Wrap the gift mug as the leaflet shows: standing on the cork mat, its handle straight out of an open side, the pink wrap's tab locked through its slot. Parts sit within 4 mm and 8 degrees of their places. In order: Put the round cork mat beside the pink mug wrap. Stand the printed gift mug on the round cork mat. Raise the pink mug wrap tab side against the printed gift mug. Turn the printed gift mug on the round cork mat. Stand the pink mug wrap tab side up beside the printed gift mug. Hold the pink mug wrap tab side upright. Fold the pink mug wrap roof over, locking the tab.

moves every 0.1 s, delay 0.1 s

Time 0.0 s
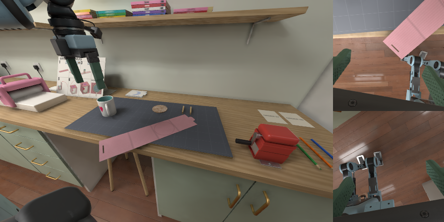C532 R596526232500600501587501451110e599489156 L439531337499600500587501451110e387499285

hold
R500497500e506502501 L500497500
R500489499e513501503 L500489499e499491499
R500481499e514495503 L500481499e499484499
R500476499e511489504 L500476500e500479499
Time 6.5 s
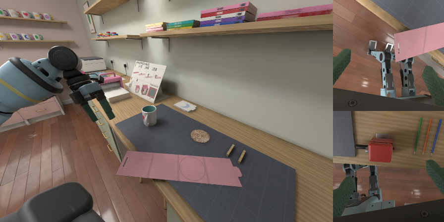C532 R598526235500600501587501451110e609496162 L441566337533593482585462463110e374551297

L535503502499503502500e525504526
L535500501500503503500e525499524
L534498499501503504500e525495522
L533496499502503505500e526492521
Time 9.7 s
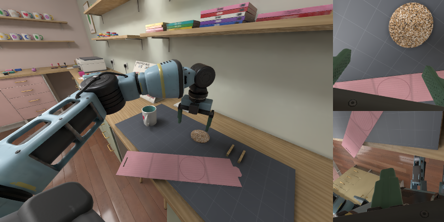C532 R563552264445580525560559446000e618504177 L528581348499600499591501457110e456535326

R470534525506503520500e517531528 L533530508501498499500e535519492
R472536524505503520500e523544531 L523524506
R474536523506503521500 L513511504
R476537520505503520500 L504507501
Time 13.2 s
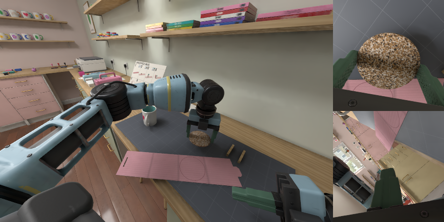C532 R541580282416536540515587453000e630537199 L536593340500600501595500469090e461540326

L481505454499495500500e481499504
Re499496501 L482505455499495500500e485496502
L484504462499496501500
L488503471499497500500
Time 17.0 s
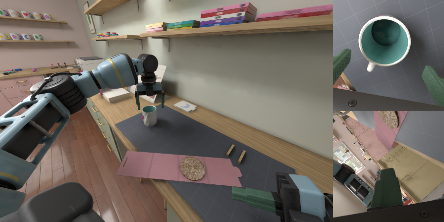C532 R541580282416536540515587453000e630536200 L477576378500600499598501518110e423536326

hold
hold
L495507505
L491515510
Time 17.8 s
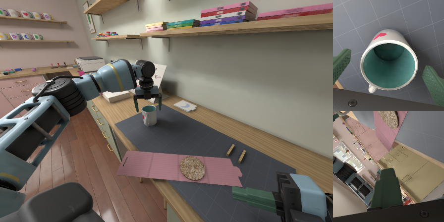C532 R541579282416536540515587453000e630536199 L474584382499600500598501519110e422539326

L500513500
L500505500
hold
L501500499500500500460
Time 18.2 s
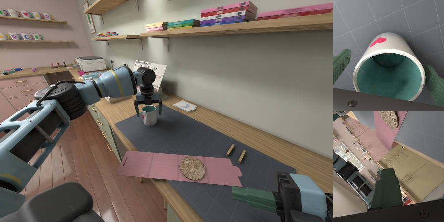C532 R541579282416536540515587453000e630536199 L474590382499600500598501519110e422542326

L500500499500500500460
L500500500500500500460
L500500500500500500468
hold
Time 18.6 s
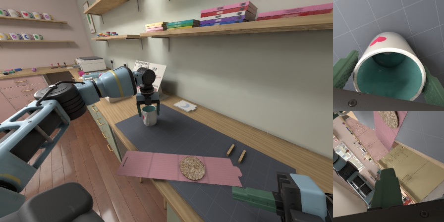C532 R541579282416536540515587453000e630536199 L474591382499600501598501519081e421542326

L500500500
hold
hold
L501490499500502499500
L502480497500506500500e502489499
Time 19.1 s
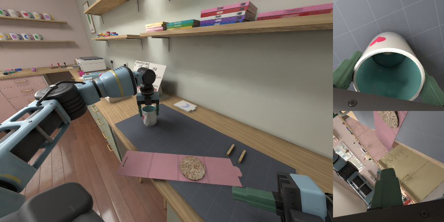C532 R541579282416536540515587453000e630536199 L474590382499600500598501519079e422542326

L504475494500514500500e502487499
L507477490500522500500e501490499
L509482486500527500500e500492499
L511485483500529500500
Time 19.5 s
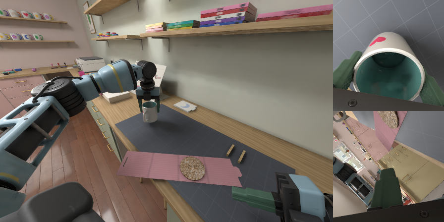C532 R541580282416536540515587453000e630537200 L476582378500600500600500494079e422539326

L512490478500529501500
L514493475500529500500
L515497474500528500500
L515498474499529500500
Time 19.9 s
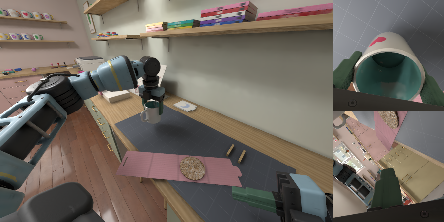C532 R541579282416536540515587453000e630536199 L482578369500600501588501452079e421537326

L514498474499529500500e501497500
L514498474500529501500e502497500
L514498474500529500500e502498500
L515499474500529500500e504500501
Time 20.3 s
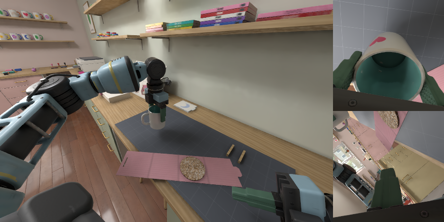C532 R541580282416536540515587453000e630536200 L489578358500600501560501420079e421537326

L514498474500529500500e505499501
L514499474500529500500e505500501
L513500474500529500500e506499501
L513499474500528500500
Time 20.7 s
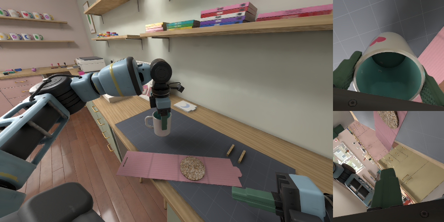C532 R541580282416536540515587453000e630536200 L495578348500600501520501402079e423537326

L513499474500529501500
L513499474500529501500
L513500474500529500500
L512500473500529500500
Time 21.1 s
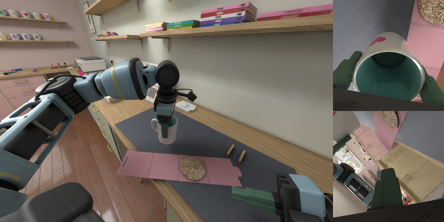C532 R541580282416536540515587453000e630536200 L501578337500600501477501403079e426537327

L512500473500529500500e510498501
L512500474500529500500e511498501
L512500474500528500500e514499501
L512500474500528501500e515499501
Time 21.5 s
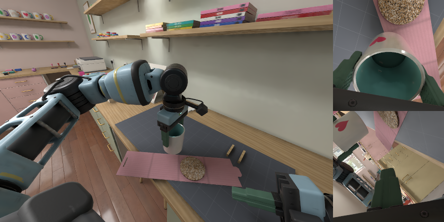C532 R541580282416536540515587453000e630537200 L507578326501600501438501422079e431537327

L513500474500529501500e516499501
L515500477500529500500e517501501
L516502480500527500500e519503501
L516503483500524500500e519502500
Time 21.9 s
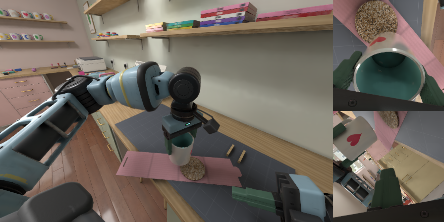C532 R541580282416536540515587453000e630536200 L513579315501600500411501455079e438537328

L514503488500519500500e516499499
L510502492500513500500
L505499496500506500500
hold
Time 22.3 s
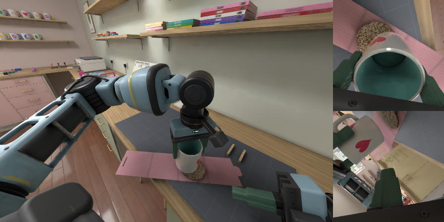C532 R541579282416536540515587453000e630536199 L518579311500600500403500477079e444537327

hold
hold
L507506504499501499500
L514512507
L515516506499501500500
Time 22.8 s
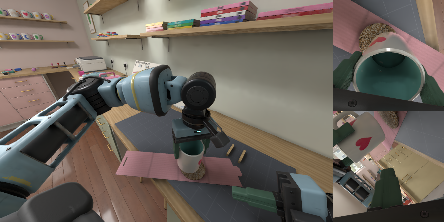C532 R541579282416536540515587453000e630536199 L520581311501600499402501480079e446537328

L511515504
L505513502500501500500
L501509501500500499525
L500505500
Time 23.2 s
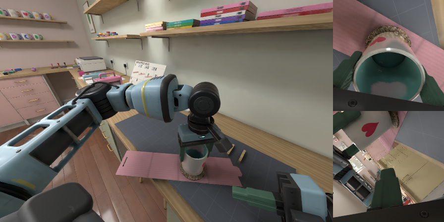C532 R541579282416536540515587453000e630536199 L524588313501600499402501481079e449541328

L500501500500500500500
hold
hold
hold
L500487500500500500506
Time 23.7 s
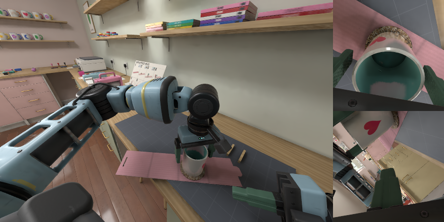C532 R541579282416536540515587453000e630536199 L524588313501600499402501480104e449542328

L500473500500499500500
L504469500500495500500
L508474499500490501500e510483496
L513483499500482501500e514484495
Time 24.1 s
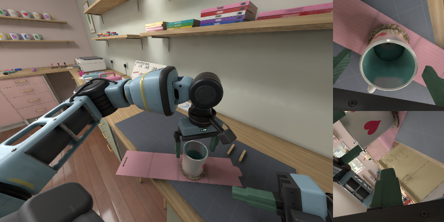C532 R541579282416536540515587453000e630536199 L525579313501600498403501477110e450538327

L517491498500475500500
L519498498500473500500
L519498499500473500500
L518501499500473500500
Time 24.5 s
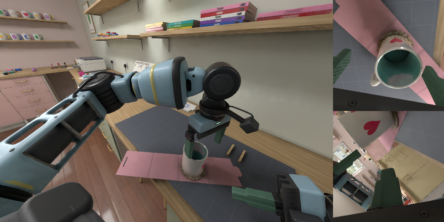C532 R541580282416536540515587453000e630536200 L531575313501600499415500447110e457534325

L518503498500473500500
L519506498501472500500e517496494
L519508498501472500500e519495493
L517509499500473500500
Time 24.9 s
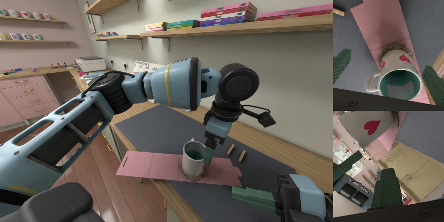C532 R541580282416536540515587453000e630536200 L539576312501600500443500418110e464533323

L515510499500473500500
L513511499500474500500
L512514499500476500500
L516525498500485500500
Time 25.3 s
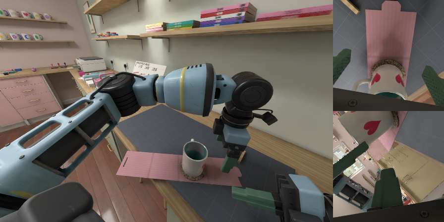C532 R541580282416536540515587453000e630537200 L546581312500600500480500402110e471533321

L519535498e517516495
L516536498500499500500e513517496
L510527499e507514498
L505516500500500499500e504507499
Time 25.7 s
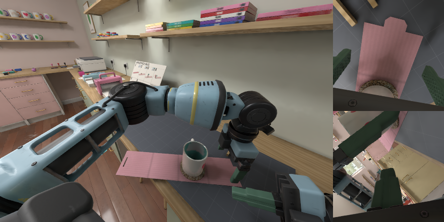C532 R541580282416536540515587453000e630536200 L553593311500600501494501400110e477539319

Le501503500
hold
hold
L501506500
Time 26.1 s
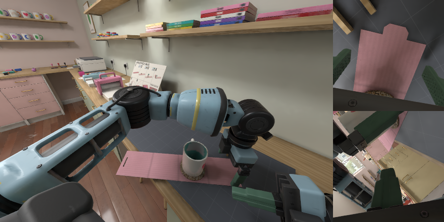C532 R541580282416536540515587453000e630536200 L554597311500600501494501400110e478542319

L503513499
L502515499
L501511500
L500506500
